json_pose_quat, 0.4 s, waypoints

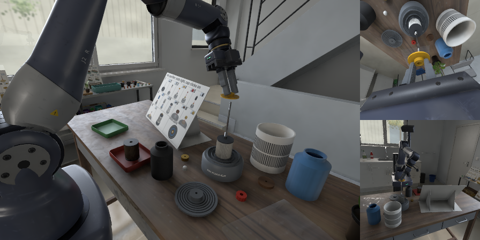R 579 -50 302, -5 -47 -88, 99 -10 -1, 24. Base. Camera 104 -372 438, 59 70 -40, 77 -64 3
{"arm": {"position": [0.579, -0.050, 0.302], "rotation": [0.161, 0.720, 0.650, -0.183], "gripper": 0.024}, "base": [0.000, 0.000, 0.000]}

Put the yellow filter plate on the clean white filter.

{"arm": {"position": [0.583, -0.054, 0.210], "rotation": [0.164, 0.720, 0.649, -0.183], "gripper": 0.001}}
